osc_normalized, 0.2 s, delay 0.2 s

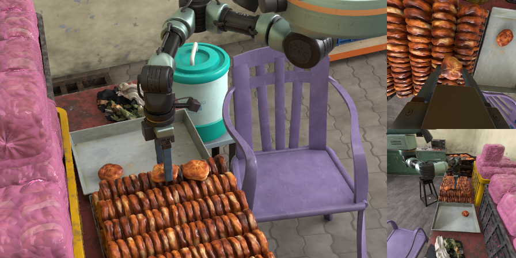R 428 23 926, 0 0 -100, 0 -100 0, 54. Camera 691 1155 1886, -23 -77 -59, -95 31 -4

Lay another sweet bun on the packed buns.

[0.000, 0.000, -0.051, 0.000, 0.000, 0.000, -0.35]
